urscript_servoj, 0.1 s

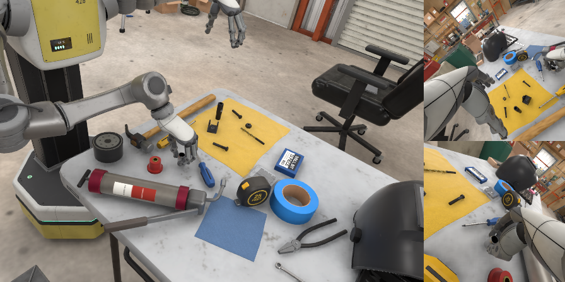R joints 65 34 -70 109 37 -80 74, 652 7 780, 0 0 -100, 97 24 0, 16, tips 16 34 134, 24 67 135, 6 66 135, -11 61 131. L joints 66 80 -26 115 -99 95 -132, 525 290 1050, 0 0 -100, -100 0 0, 104, tips 9 10 133, 25 -112 135, 7 -113 135, -11 -113 131. Torso joints 567. Camera 1086 -519 1405, -42 66 -63, 76 63 15
servoj([1.1411, 0.5919, -1.2229, 1.8985, 0.6429, -1.3900, 1.2901]) # right
rq_move(216) # right
set_thumb([0.016, 0.034, 0.134]) # right
set_index([0.024, 0.067, 0.135]) # right
set_middle([0.006, 0.066, 0.135]) # right
set_ring([-0.011, 0.061, 0.131]) # right
servoj([1.1439, 1.3991, -0.4487, 2.0145, -1.7294, 1.6667, -2.3094]) # left
rq_move(0) # left
set_thumb([0.009, 0.010, 0.133]) # left
set_index([0.025, -0.112, 0.135]) # left
set_middle([0.007, -0.113, 0.135]) # left
set_ring([-0.011, -0.113, 0.131]) # left
set_torso([0.567])

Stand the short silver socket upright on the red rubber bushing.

servoj([1.1664, 0.6054, -1.1959, 1.9212, 0.6810, -1.4188, 1.2828]) # right
rq_move(253) # right
set_thumb([0.017, 0.042, 0.131]) # right
set_index([0.024, 0.061, 0.133]) # right
set_middle([0.006, 0.064, 0.134]) # right
set_ring([-0.011, 0.062, 0.132]) # right
